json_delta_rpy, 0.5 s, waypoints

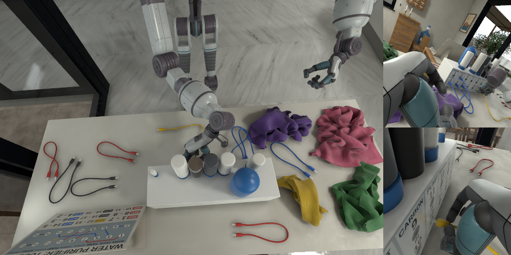R 780 -59 33, 40 -1 -92, -2 -100 0, 0, tips 24 49 133, 28 76 135, 9 56 79. L 479 480 190, 8 -90 -43, -98 0 -19, 12, tips 24 -35 134, 26 -81 136, 9 -54 93. Base. Camera 1049 -53 970, -43 -2 -90, 6 100 -5

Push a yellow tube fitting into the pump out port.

{"right": {"position": {"x": 6.7, "y": -0.4, "z": -0.1}, "rotation": {"roll": -0.2, "pitch": -8.1, "yaw": -0.5}, "thumb": {"thumb_x": 5.0, "thumb_y": 21.0, "thumb_z": -13.0}, "index": {"index_x": 3.1, "index_y": -20.9, "index_z": -12.0}, "middle": {"middle_x": 0.0, "middle_y": 0.0, "middle_z": -0.8}}, "left": {"position": {"x": 0.2, "y": 0.1, "z": -0.1}, "thumb": {"thumb_x": 0.1, "thumb_y": 0.0, "thumb_z": 0.0}, "index": {"index_x": 0.0, "index_y": 0.0, "index_z": -0.1}, "middle": {"middle_x": 0.0, "middle_y": -0.1, "middle_z": -0.5}}, "base": {"forward": -0.1, "left": 0.0, "turn_left": 0.0}}
